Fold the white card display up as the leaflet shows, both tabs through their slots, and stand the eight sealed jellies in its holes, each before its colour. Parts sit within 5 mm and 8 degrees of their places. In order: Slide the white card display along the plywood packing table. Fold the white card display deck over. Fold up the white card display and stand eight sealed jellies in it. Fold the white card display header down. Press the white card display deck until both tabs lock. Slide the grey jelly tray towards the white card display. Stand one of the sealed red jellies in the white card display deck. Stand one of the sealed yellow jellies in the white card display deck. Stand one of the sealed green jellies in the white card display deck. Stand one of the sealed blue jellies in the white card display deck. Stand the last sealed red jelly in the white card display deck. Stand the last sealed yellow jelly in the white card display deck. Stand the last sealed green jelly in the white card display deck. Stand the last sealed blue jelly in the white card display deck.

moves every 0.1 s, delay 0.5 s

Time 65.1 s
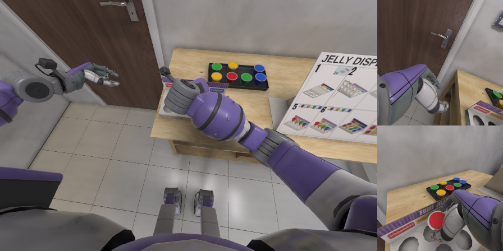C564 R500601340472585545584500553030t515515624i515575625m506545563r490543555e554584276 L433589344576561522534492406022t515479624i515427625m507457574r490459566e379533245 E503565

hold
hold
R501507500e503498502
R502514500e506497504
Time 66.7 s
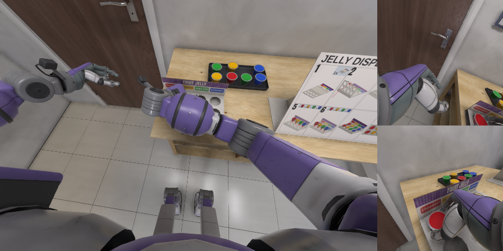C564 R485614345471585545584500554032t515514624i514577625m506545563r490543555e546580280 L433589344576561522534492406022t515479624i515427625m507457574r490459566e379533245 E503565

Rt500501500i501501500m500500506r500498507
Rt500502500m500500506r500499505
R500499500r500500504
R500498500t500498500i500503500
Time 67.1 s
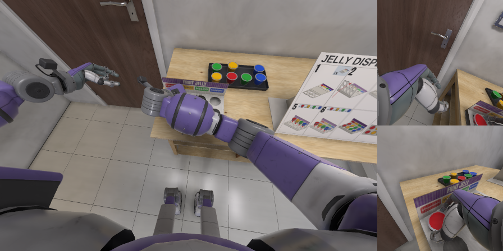C564 R485614345471585545584500554039t515509624i514581625m506545564r490542556e546580280 L433589344576561522534492406022t515479624i515427625m507457574r490459566e379533245 E503565

R500498500
Rm500500501
hold
hold
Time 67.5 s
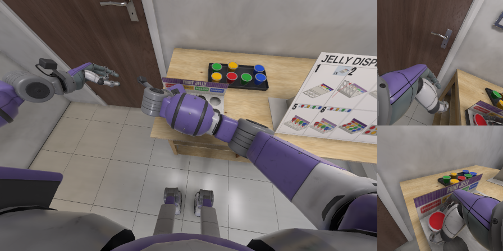C564 R485614345471585545584500554039t515509624i515583625m506544572r490540564e546580280 L433589344576561522534492406022t515479624i515427625m507457574r490459566e379533245 E503565

hold
R501484498
R503467495
R504453494e502489512
R506449495e502486515
R513454502501500500500e508486514
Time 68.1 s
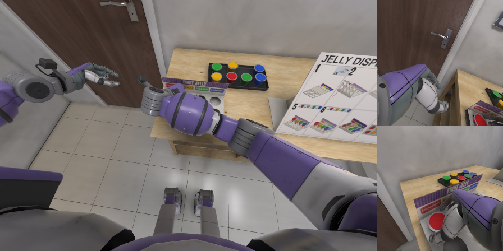C564 R485613345471585545584500554042t515507624i515586625m506544574r490540566e546580280 L433589344576561522534492406022t515479624i515427625m507457574r490459566e379533245 E503565

R524466510e518489511
R537482518502499501500e532494505
R547494523503499502500e543498499
R552499526503499502500e547499495
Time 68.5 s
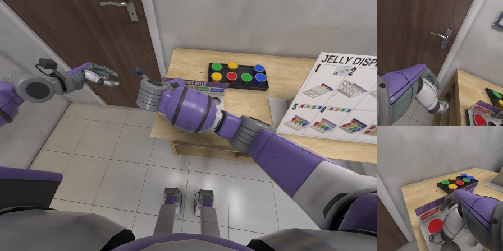C564 R486599343471585545584500554042t515507624i515586625m506544574r490540566e547577284 L433589344576561522534492406022t515479624i515427625m507457574r490459566e379533245 E503565

R553500527503498502500e547497492
R551502526503498502500e544496489
R551504526504498502500e542495487
R550508525503499502500e538496486
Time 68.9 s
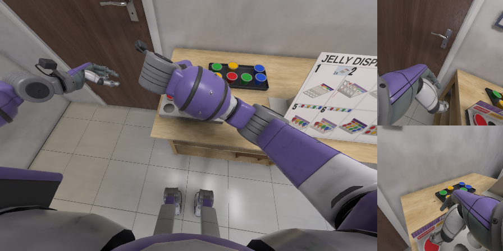C564 R498587348470583547584500554043t515507624i515586625m506544574r490540566e559574287 L434589344576561522534492406022t515479624i515427625m507457574r490459566e379533245 E503565

R548510524503499502500e533496486
R543512522503499502500e528496486
R544514522503499502500e525495486
R544515521503499502500e522495487
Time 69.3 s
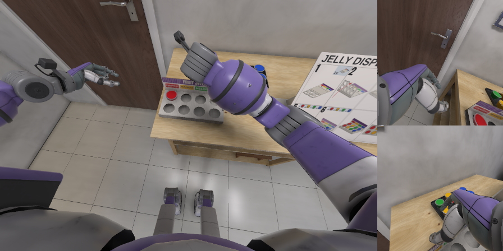C564 R519587359466580549583500556043t515507624i515586625m506544574r490540566e577572283 L433589344576561522534492406022t515479624i515427625m507457574r490459566e379533245 E503565

R544515521503499502500e519495489
R544516522503499502500
R543515522503498502500
R543515521503499502500
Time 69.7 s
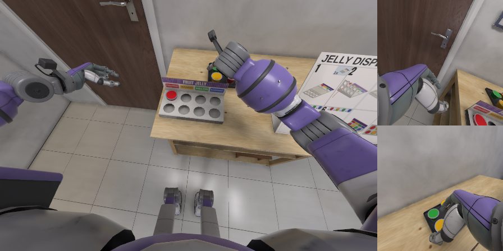C564 R538591369463577552581500558043t515507624i515586625m506544574r490540566e590570277 L433589344576561522534492406022t515479624i515427625m507457574r490459566e379533245 E503565

R540514520502499502500
R526509513
R509503505501500500500
R500501500
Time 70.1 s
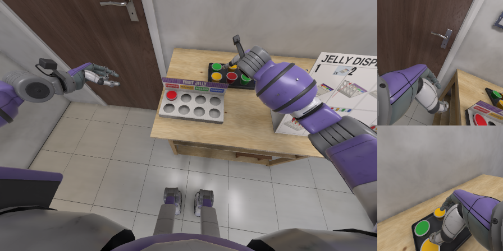C564 R557598378460574554580500560043t515507624i515586625m506544574r490540566e596568273 L433589344576561522534492406022t515479624i515427625m507457574r490459566e379533245 E503565

hold
hold
hold
hold
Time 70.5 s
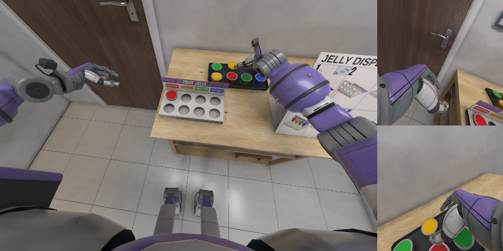C564 R570602385457572555579501561043t515507624i515586625m506544574r490540566e598567273 L433589344576561522534492406022t515479624i515427625m507457574r490459566e379533245 E503565

R499500500
hold
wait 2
R492510511
R485520520e477503518
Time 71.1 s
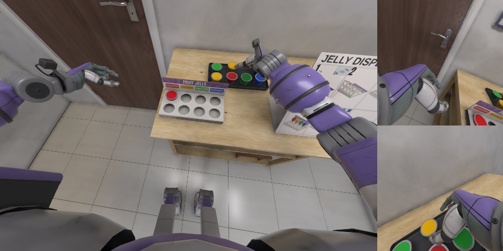C564 R570602385458572555579500561043t515507624i515586625m506544574r490540566e598567273 L433589344576561522534492406022t515479624i515427625m507457574r490459566e379533245 E503565

R483523520
R489519514
R494517508
R497514504
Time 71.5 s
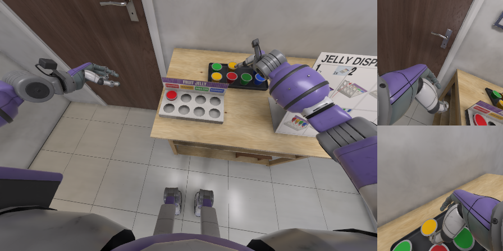C564 R569603387458572556580500561043t515507624i515586625m506544574r490540566e596568274 L433589344576561522534492406022t515479624i515427625m507457574r490459566e379533245 E503565

R498508502
R499503501
hold
Rt500503500i500497500
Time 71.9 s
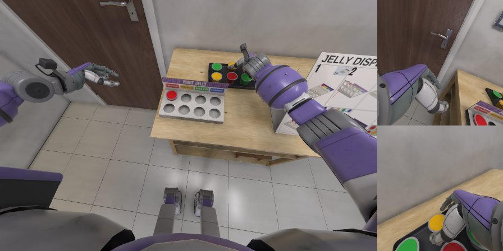C564 R564612393457572555579500561043t515507624i515586625m506544574r490540566e587569280 L433589344576561522534492406022t515479624i515427625m507457574r490459566e379533245 E503565

Rt500509500i500492500
Rt500512500i500488500
Rt500511500i500488500
Rt500505500i500499500
Rt500501500i500497500m500500499
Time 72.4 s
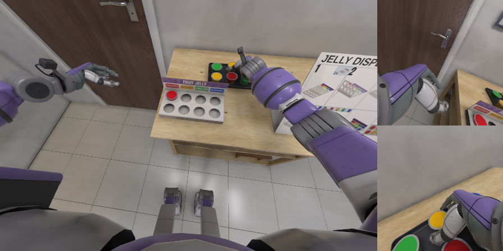C564 R563614393458572555579500561042t515508624i515586625m506544574r490540566e586570280 L433589344576561522534492406022t515479624i515427625m507457574r490459566e379533245 E503565

Rt501506499i501492499m500500497r500500498
Rt501509499i502487498r500500497
Rm500500497
Rt501513498i501487498m500500497r500500497
Rm500500497r500500497
Rm500500497
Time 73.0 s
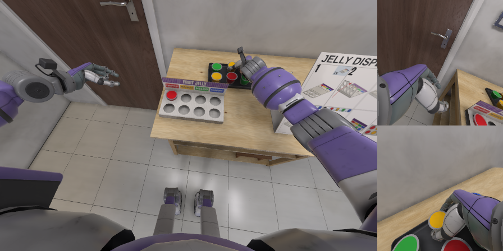C564 R563614393458572555579500561030t515516625i515578626m506544574r490540566e586570280 L433589344576561522534492406022t515479624i515427625m507457574r490459566e379533245 E503565

Rt501512498m500500497r500501497
hold
Rm500500497r500501497
R501499500
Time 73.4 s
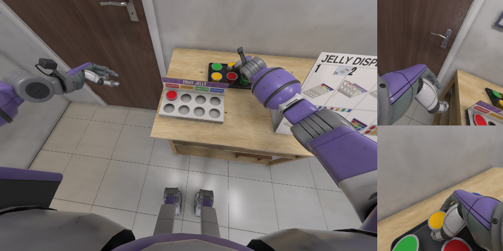C564 R563614393458572555580500561029t515516624i515576625m506544570r490540562e586570280 L433589344576561522534492406022t515479624i515427625m507457574r490459566e379533245 E503565

Rm500500497r500501498
hold
hold
R501481500m500501499r500501499
R499464499
